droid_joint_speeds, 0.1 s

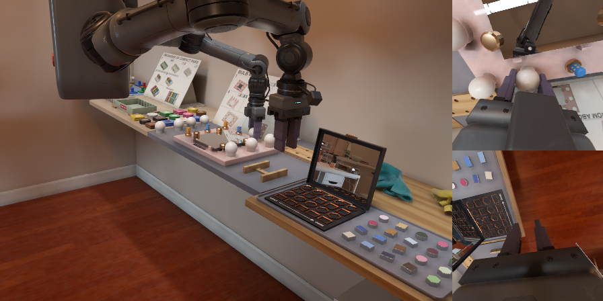R joints 128 62 -127 113 -82 15 28, 430 -370 242, 0 0 -100, -95 -32 0, 30. L joints 87 23 -113 49 -69 13 -62, 627 291 55, 0 0 -100, 2 100 0, 46. Torso joints 497. Base. Camera -5 -1192 543, 31 89 -33, 95 -31 5

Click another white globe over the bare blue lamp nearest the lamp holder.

[0.01, 0.01, 0.00, 0.01, -0.01, 0.00, 0.00, 0.68, -0.07, -0.02, -0.01, -0.05, 0.06, 0.00, -0.01, 0.61, -0.001, 0.000, 0.000, 0.00]
